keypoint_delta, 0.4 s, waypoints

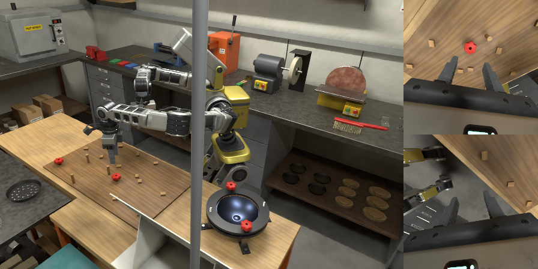R -260 688 1243, 0 100 -1, -95 0 -31, 52. L -342 692 981, 0 100 -1, -6 1 100, 52. Base. Camera 823, 1 51 86, 100 -3 0

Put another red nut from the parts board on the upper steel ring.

R500500500 L497600497500500500501500500 B500500500
